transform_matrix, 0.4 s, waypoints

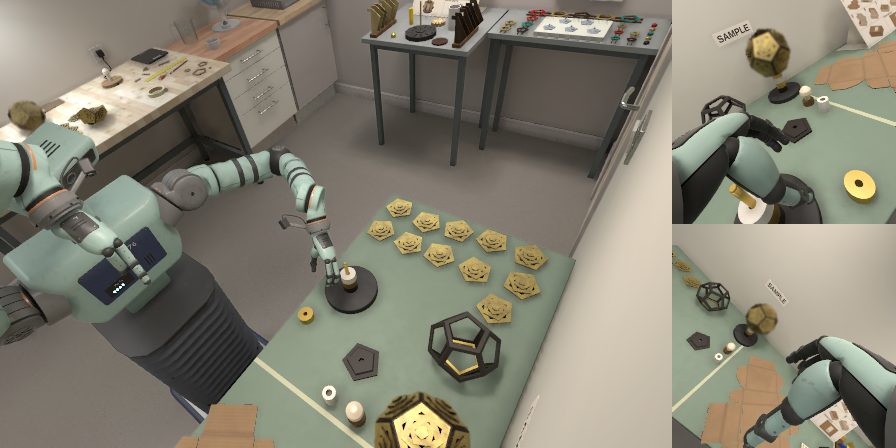R 404 -18 500, 0 0 -100, 100 0 0, 61, tips 13 -11 103, 13 89 104, 5 37 62. L 477 288 139, -5 -40 -91, -97 24 -5, 55, tips 12 -5 105, 18 -73 105, 4 -73 105. Base. Camera 942 -58 927, -50 47 -73, 79 59 -16
right matrix: -0.001 1.000 -0.001 0.404 1.000 0.001 0.001 -0.018 0.001 -0.001 -1.000 0.500; gripper: 0.061; thumb: 0.013 -0.011 0.103; index: 0.013 0.089 0.104; middle: 0.005 0.037 0.062
left matrix: -0.236 -0.970 -0.049 0.477 -0.885 0.236 -0.402 0.288 0.401 -0.052 -0.914 0.139; gripper: 0.055; thumb: 0.012 -0.005 0.105; index: 0.018 -0.073 0.105; middle: 0.004 -0.073 0.105
base: 0.000 0.000 0.000

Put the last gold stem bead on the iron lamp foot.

right matrix: -0.001 1.000 -0.001 0.405 1.000 0.001 0.000 -0.017 0.000 -0.001 -1.000 0.500; thumb: 0.013 -0.010 0.103; index: 0.014 0.089 0.104
left matrix: -0.195 -0.977 -0.090 0.452 -0.887 0.215 -0.409 0.224 0.419 0.000 -0.908 0.041; gripper: 0.056; middle: 0.004 -0.074 0.105
